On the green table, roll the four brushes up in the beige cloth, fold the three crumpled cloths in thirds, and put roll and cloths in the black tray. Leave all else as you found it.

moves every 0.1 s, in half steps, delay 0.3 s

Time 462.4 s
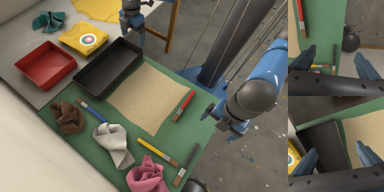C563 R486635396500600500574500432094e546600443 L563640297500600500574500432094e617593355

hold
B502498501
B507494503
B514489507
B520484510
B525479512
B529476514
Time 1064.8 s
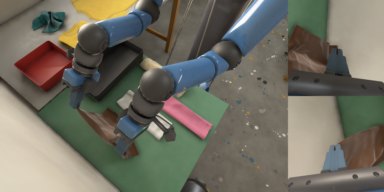C563 R443623309460579454552561560002e501604402 L484623274460579453449438440002e566604347

R522468527499500503500 L523468525497500502500
R521472529499500503500 L523472525497500502500
R521474529498500501500 L522476527497500502500
R524476530498500501500 L524476530498500504500
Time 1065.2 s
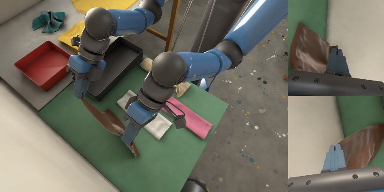C563 R448616315459578452550563559002e504607406 L489616280458576450451434443002e570608351

R525478532498500501500 L527476531498500504500
R526478533498500501500 L530478533497500502500
R528478537498500501500 L530478533497500502500
R528478537 L530480533497500502500
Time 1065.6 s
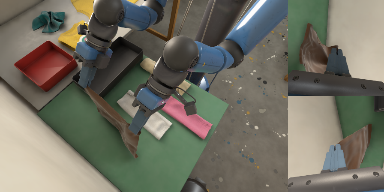C563 R453611321458576451549565558002e506610409 L494611286456573448452432444002e574611355

R526482533499500503500 L529480531497500502500
R522484531 L525484529497500502500
R520486528 L523486525
R516488521 L519490519498498501500
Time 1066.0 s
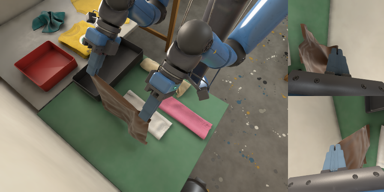C563 R460605330457575449548566557002e510613415 L502605294454571446454429446002e580615360

R510494515500500500500 L512492511
R504496507
hold
L502500499
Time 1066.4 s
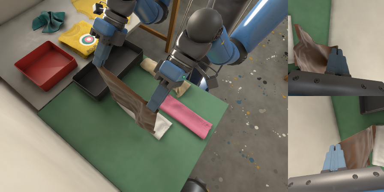C563 R463603335457575449548566557002e512615417 L505603299453569445455428447002e582616363

hold
hold
hold
hold
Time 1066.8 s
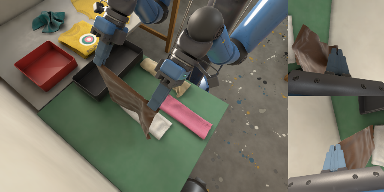C563 R463603335457575449548566557002e512615417 L506603299454570445455428447002e582616363

hold
hold
hold
hold
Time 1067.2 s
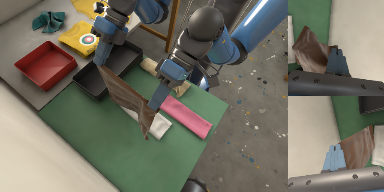C563 R463603335457575449548566557002e512615417 L506603299454570445455428447002e582616363

hold
hold
hold
hold
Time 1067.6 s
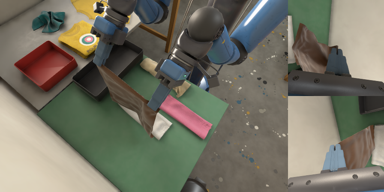C563 R463603335457575449548566557002e512615417 L506603299454570445455428447002e582616363

hold
hold
hold
hold
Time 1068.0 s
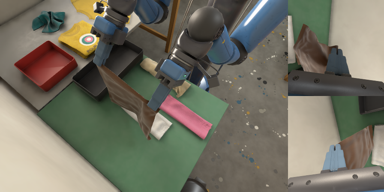C563 R463603335457575449548566557002e512615417 L506603299454570445455428447002e582616363

hold
hold
R503504505 L503506505
R508508512 L509514511502500499500
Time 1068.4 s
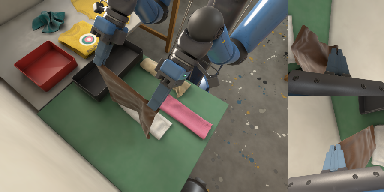C563 R463603335457575449548566557002e512615417 L506603299454570445455428447002e582616363

R511512514 L511518514
R511514514 L510522512
R508516512 L508526509
R504518507502500499500 L506526506
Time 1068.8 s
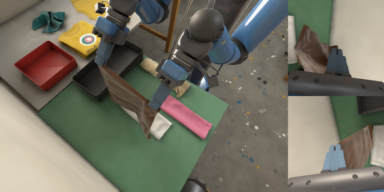C563 R464604336457575449548566557002e513615418 L507605300454570446454429447002e584617364

R500520500 L501526502502500499500
R496520498 L499526498
R496520498 L497526495
R496520498 L497526495
